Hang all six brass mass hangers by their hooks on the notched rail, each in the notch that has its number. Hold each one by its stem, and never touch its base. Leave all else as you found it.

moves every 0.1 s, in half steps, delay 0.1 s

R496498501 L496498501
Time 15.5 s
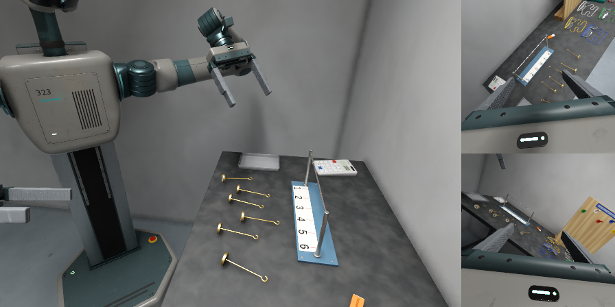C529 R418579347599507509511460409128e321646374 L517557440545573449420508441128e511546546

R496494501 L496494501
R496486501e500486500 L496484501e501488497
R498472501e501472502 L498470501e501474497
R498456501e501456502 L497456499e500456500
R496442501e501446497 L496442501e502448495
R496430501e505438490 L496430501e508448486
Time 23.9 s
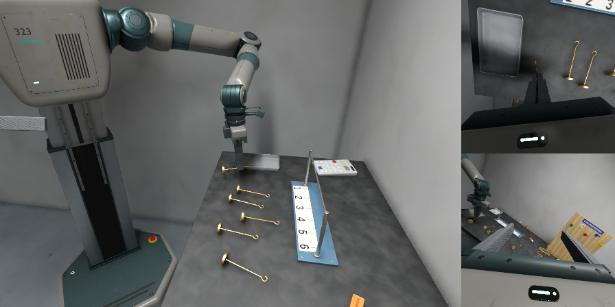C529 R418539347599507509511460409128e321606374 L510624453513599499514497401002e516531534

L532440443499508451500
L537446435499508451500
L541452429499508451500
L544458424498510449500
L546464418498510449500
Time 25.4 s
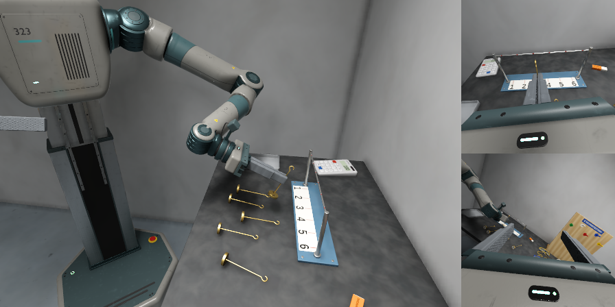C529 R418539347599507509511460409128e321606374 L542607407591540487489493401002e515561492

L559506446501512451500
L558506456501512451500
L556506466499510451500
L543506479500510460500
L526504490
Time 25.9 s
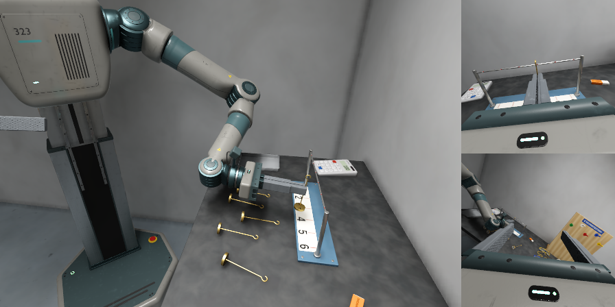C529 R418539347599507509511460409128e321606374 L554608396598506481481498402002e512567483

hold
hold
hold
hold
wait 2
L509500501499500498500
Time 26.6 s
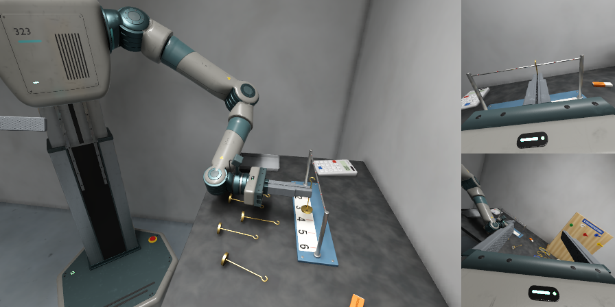C529 R418539347599507509511460409128e321606374 L557609395598499478478500402002e511568482

L520502501
L523504500
L519506499
L515508499
L510508498
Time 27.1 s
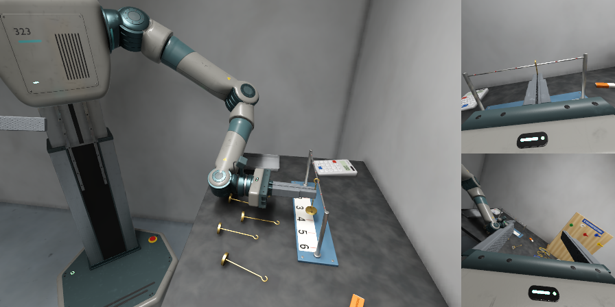C529 R418539347599507509511460409128e321606374 L560610395598498478478500402002e510568482

L504508500
L503508501
L498504501
hold
L498500501500498500500
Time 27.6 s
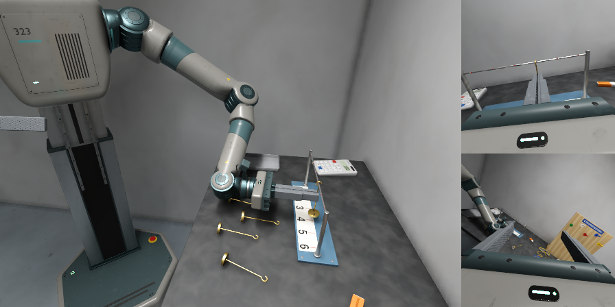C529 R418539347599507509511460409128e321606374 L562612395598498478478500402002e510569482

hold
hold
hold
L498500501500500500510
L498500501500500500508
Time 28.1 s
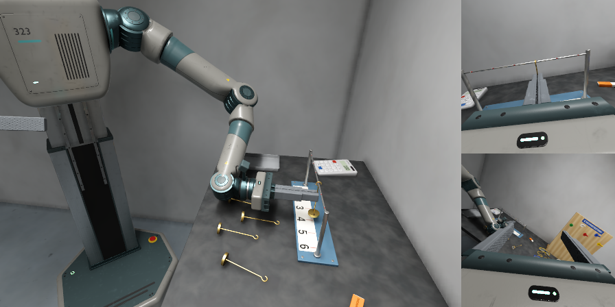C529 R418539347599507509511460409128e321606374 L562612395598498479479500402002e510570481

hold
L498496501
hold
hold
hold
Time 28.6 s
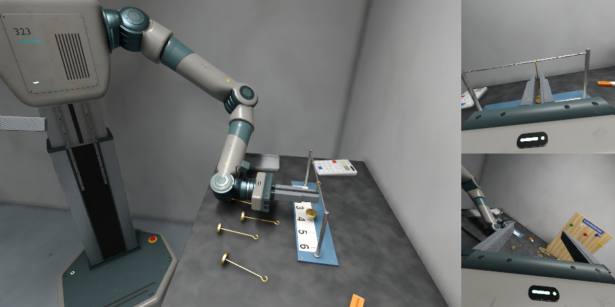C529 R418539347599507509511460409128e321606374 L562612395598498479479500402009e510570481

hold
hold
hold
hold
hold
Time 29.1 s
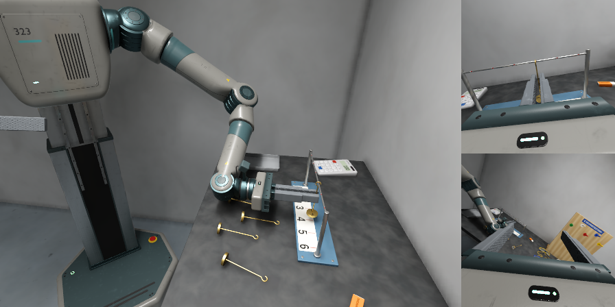C529 R418539347599507509511460409128e321606374 L562612395598498479479500402009e510570481

L469496508502500516500e509488507
L438496513505500530500e515480518
L418494516507498542500
L414494516509498546500
L420496513510498548500
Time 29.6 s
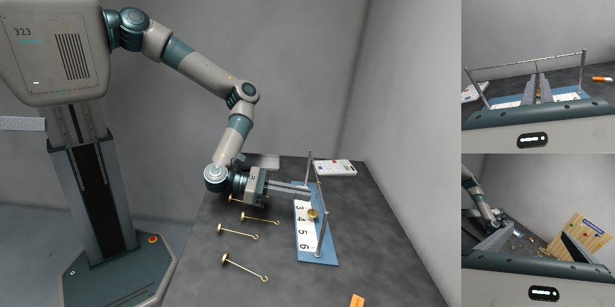C529 R418539347599507509511460409128e321606374 L555612396597511479479499402009e512567484

L427496511508498548500
L434498506508498548500
L439498504510498548500
L446498503510498548500
L451500501510498548500
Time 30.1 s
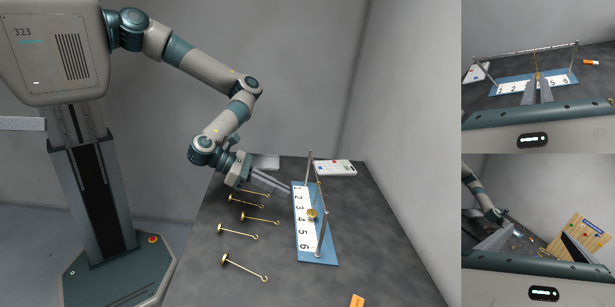C529 R418539347599507509511460409128e321606374 L540612398588544482481498402009e514563486

L457500499508498548500
L460502496508498548500
L466504494508498548500
L470506494508498548500
L474510495510496548500
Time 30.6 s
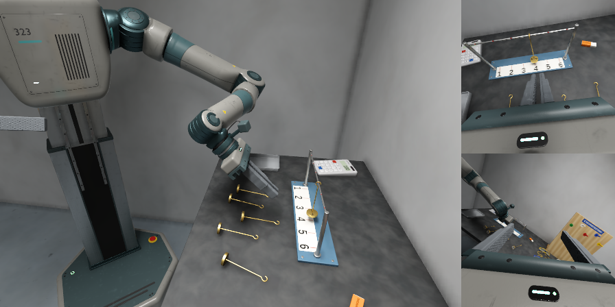C529 R418539347599507509511460409128e321606374 L532613398568572487483498401009e516559486

L476512494510498548500
L480514493508498548500
L483516494508498548500
L487520494508498548500
L487524494508498548500
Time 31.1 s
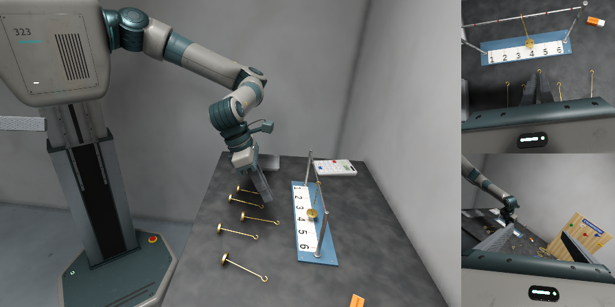C529 R418539347599507509511460409128e321606374 L528616396540591493486499401009e517556484

L489528493508498548500
L490532495508498548500
L492536497508498548500
L493538498506498545500
L494526500503498531500
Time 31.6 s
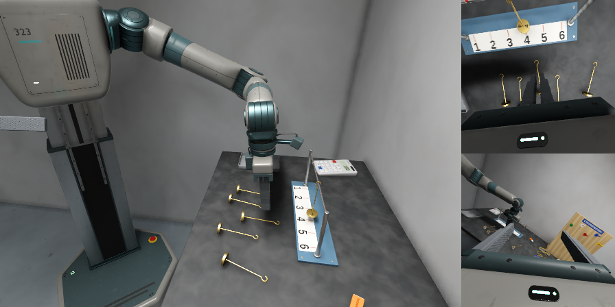C529 R418539347599507509511460409128e321606374 L526622395507600499487500401009e517556481

L494514500502498516500
hold
hold
hold
hold
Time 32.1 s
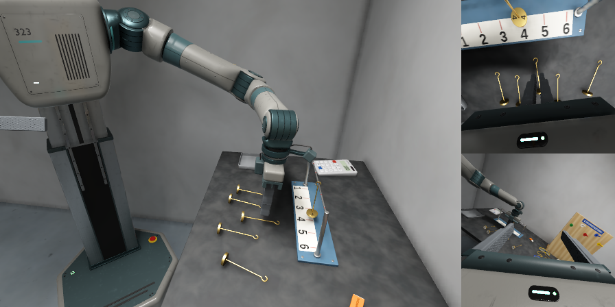C529 R418539347599507509511460409128e321606374 L525626395493600501488500401009e516557478

L496522501
L493544505499498498500
L493554505
L496546506
L499526513
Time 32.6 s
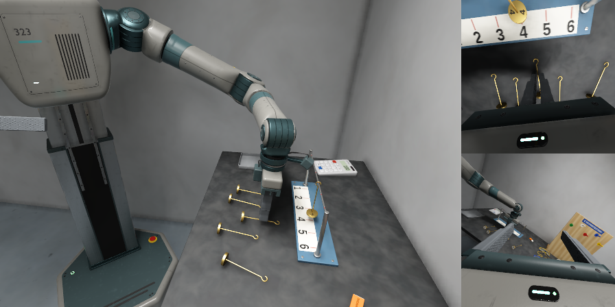C529 R418539347599507509511460409128e321606374 L525633395493600501489500401009e515559479

L498512524
L499502532
L500498534
L501498525
hold
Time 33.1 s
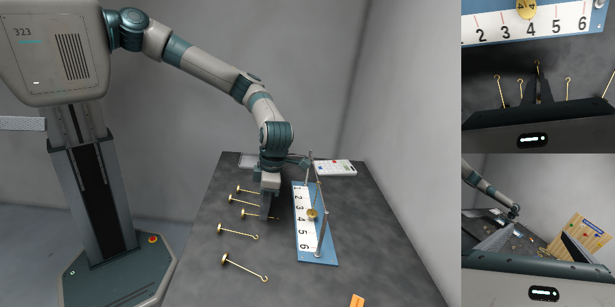C529 R418539347599507509511460409128e321606374 L525635400494600501489500401010e515560483

hold
hold
hold
hold
hold
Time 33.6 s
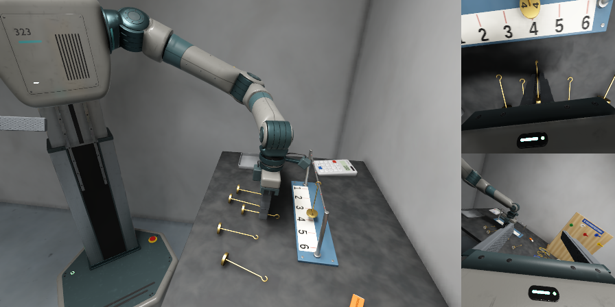C529 R418539347599507509511460409128e321606374 L525636401493600501489500401010e515560485

hold
hold
L498496501500500500490
hold
hold
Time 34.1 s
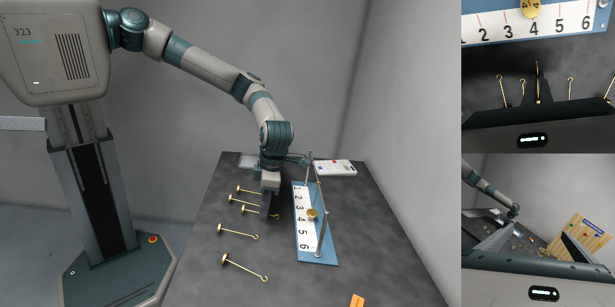C529 R418539347599507509511460409128e321606374 L525635401493600501489500401002e515560485

hold
L498482501499500492500
L501456502496500478500
L505432502495500464500
L508422505494500457500
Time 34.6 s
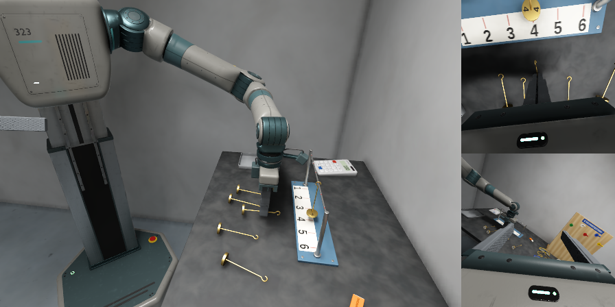C529 R418539347599507509511460409128e321606374 L526632401500600500489500401002e516559486

L511424507496500455500
L514430508495500453500
L516438509495500453500
L519446512495500453500
L522452513495500453500
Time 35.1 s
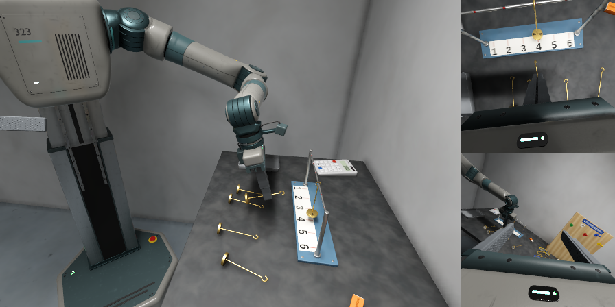C529 R418539347599507509511460409128e321606374 L529618403533594496489500401002e518555490

L525458514495500453500
L528464513494500451500
L531470514494500451500
L531476514494500451500
L534478515495500453500
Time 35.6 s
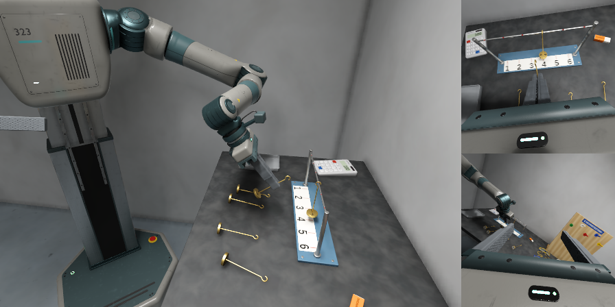C529 R418539347599507509511460409128e321606374 L535611405562578493489500401002e518554491

L535482513495500453500
L537486514494500451500
L538492511494500451500
L540494510494500451500
L542496510494500451500e491520493
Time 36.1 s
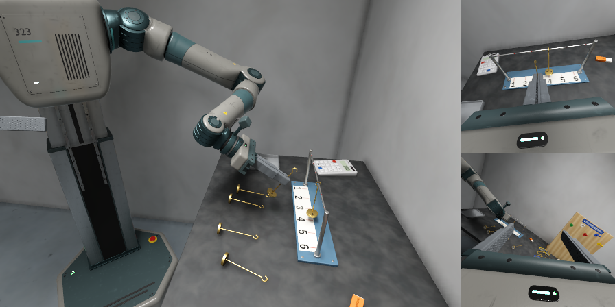C529 R418539347599507509511460409128e321606374 L543608408585552490489500401002e517558492

L543498507494500451500
L543500507494500451500
L544502505495502453500
L546504502495502453500
L547504499495502453500
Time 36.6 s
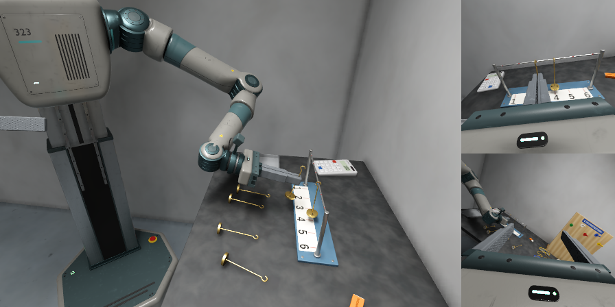C529 R418539347599507509511460409128e321606374 L553609409597520489489500401002e514563491

L538502498495500459500
hold
hold
hold
L498496501
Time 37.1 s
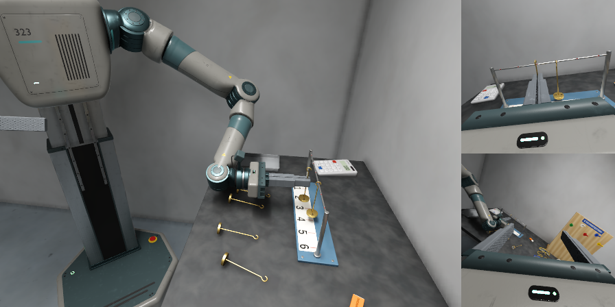C529 R418539347599507509511460409128e321606374 L559609409599499489489500401002e512568488

hold
L500498500
L509498496499502498500
L518498495
L522500496
L518502497
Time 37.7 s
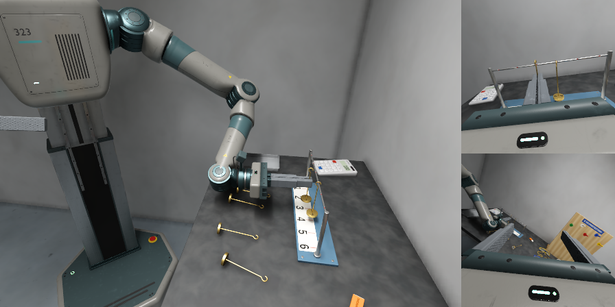C529 R418539347599507509511460409128e321606374 L561610408599498488488500401002e512568488

L515506499
L510508498
L506508500
L500508500
hold
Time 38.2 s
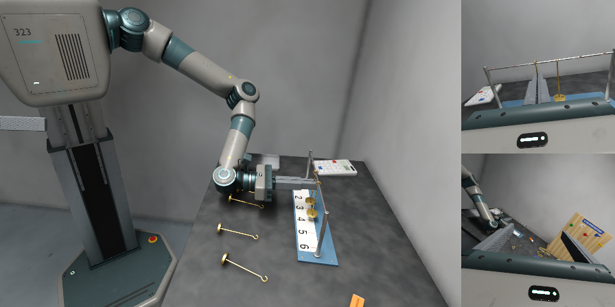C529 R418539347599507509511460409128e321606374 L564611408599498488488500401002e511568487

hold
L498498501
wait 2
L498498501500500500510
L498498501500500500508
hold
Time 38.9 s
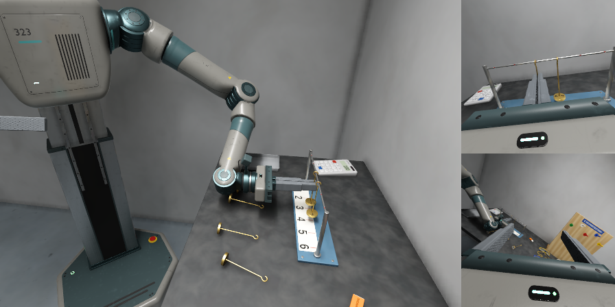C529 R418539347599507509511460409128e321606374 L564612408599498488488500401009e511568487

hold
hold
hold
L466496506503500514500
L436496511505502530500
L415494517507502542500
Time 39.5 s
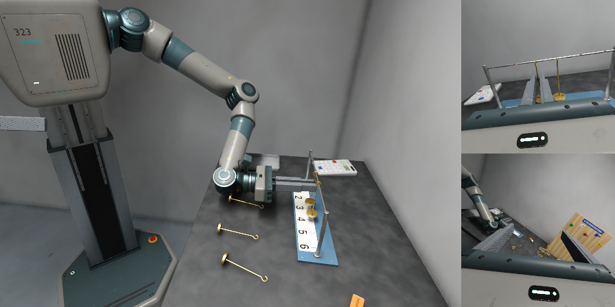C529 R418539347599507509511460409128e321606374 L563612408599500488488500401009e511568487

L412494521507502547500
L416494521507500547500
L423496523507500547500
L428496525507500547500e517466521
L435496527508500548500e517464521
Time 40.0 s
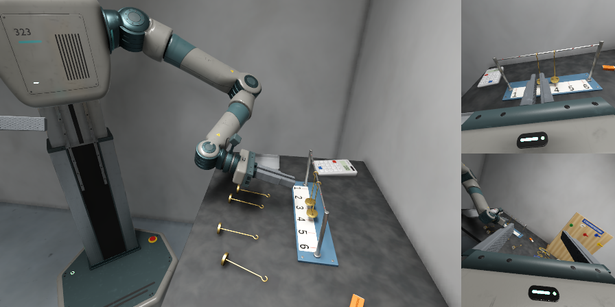C529 R418539347599507509511460409128e321606374 L547612412594531487486501401009e514563494

L440498527510500548500
L445500529510500548500
L449502528508502548500
L456502530508502548500
L459504528508502548500
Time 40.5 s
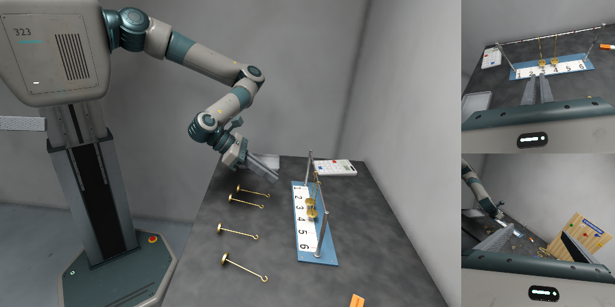C529 R418539347599507509511460409128e321606374 L535612417578561489486501401009e517556500

L463506527508500548500
L467510525508500548500
L471512524508500548500
L475514524508500548500
L477518524508502548500
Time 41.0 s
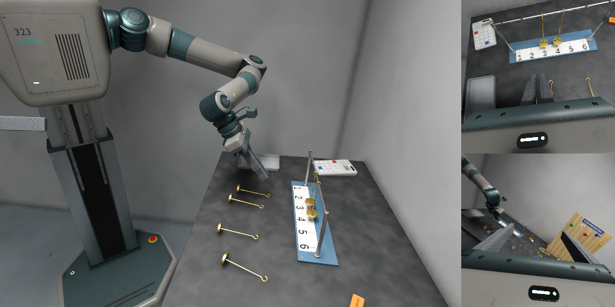C529 R418539347599507509511460409128e321606374 L528614422553584493484502401009e519548507

L481520522508502548500
L484524519508502548500
L486528514506500549500
L487532511506500549500
L489536511505500547500
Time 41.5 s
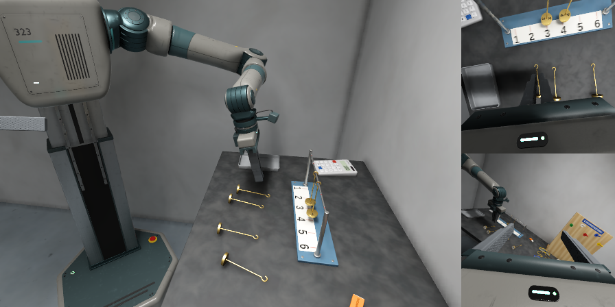C529 R418539347599507509511460409128e321606374 L524620426521598498483502402009e520543512

L490538508506500545500
L493528505504500533500
hold
hold
hold
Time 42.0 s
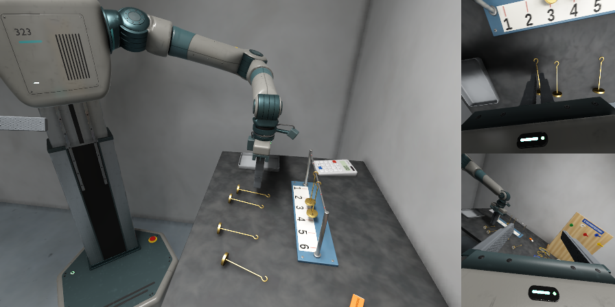C529 R418539347599507509511460409128e321606374 L523626428494600501483500402009e520544511

hold
hold
L494520502
L491542504
L491552505
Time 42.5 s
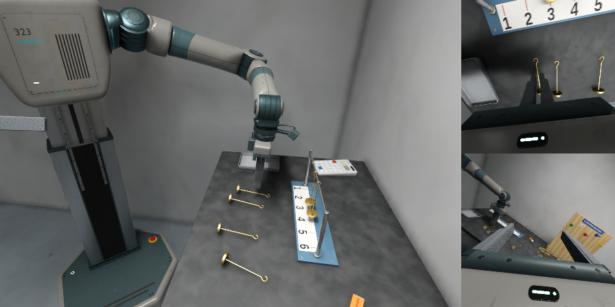C529 R418539347599507509511460409128e321606374 L523627428493600501483500402009e520545511

L496544506
L499526513
L500512523
L503502531
L504498533
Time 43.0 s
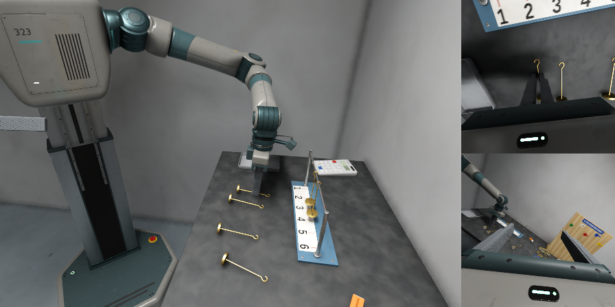C529 R418539347599507509511460409128e321606374 L522635430493600501483500402010e519547511

L501498525
hold
hold
hold
hold
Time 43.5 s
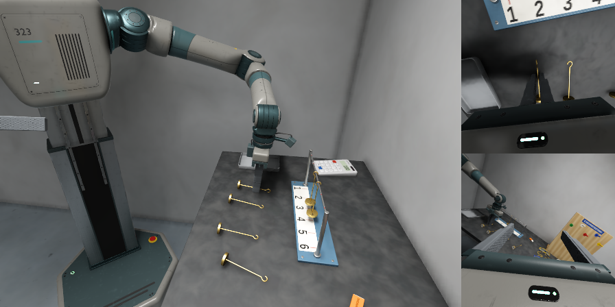C529 R418539347599507509511460409128e321606374 L523635434493600501483500402009e519546515

hold
hold
L498496501502500499490
hold
hold
hold
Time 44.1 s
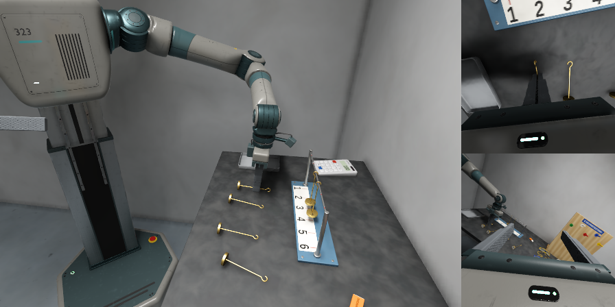C529 R418539347599507509511460409128e321606374 L523635434493600502483501402002e519546515

L500482500496500491500
L503456501495500476500
L505432502495500464500
L507422502494500457500
L513424501493498453500
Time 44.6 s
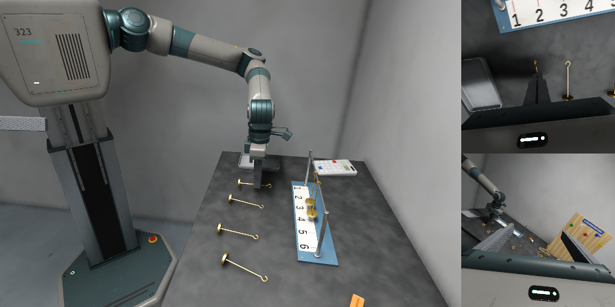C529 R418539347599507509511460409128e321606374 L524630434504600500483501402002e519543517

L518432502493498453500
L524438502492498452500
L527444503492498452500
L530452501492500452500
L533458502493500453500
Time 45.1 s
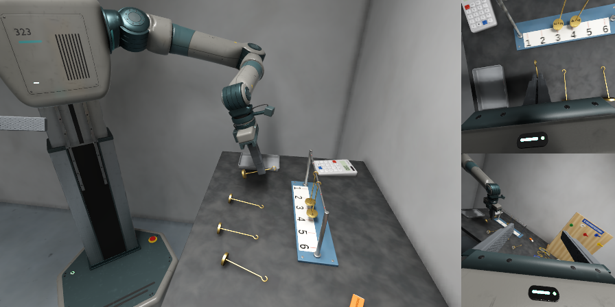C529 R418539347599507509511460409128e321606374 L528617435536593496484502401002e519540520

L536464504493500453500
L537470503492498452500
L540474504492498452500
L542478503492498452500
L546482502492498452500
